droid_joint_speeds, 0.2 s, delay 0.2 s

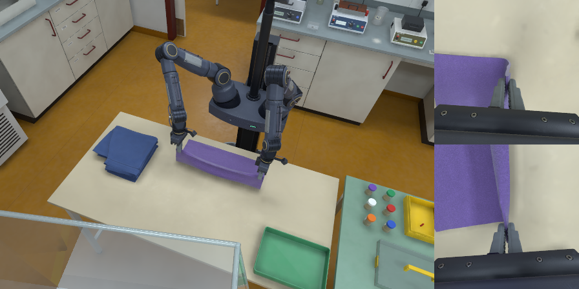R joints 38 41 34 109 -67 39 -49, 468 -272 108, 17 5 -98, 98 -3 17, 4. L joints -35 52 -46 110 44 25 53, 476 183 107, 18 -5 -98, 98 0 18, 6. Torso joints 592. Base. Camera 1384 206 1410, -61 -18 -77, -33 94 5

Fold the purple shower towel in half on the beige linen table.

[0.03, -0.25, -0.24, 0.49, -0.73, -0.56, 0.74, 0.98, 0.69, -0.49, 0.89, 0.53, 0.28, -0.89, -0.64, 0.93, -0.006, 0.000, 0.000, 0.00]
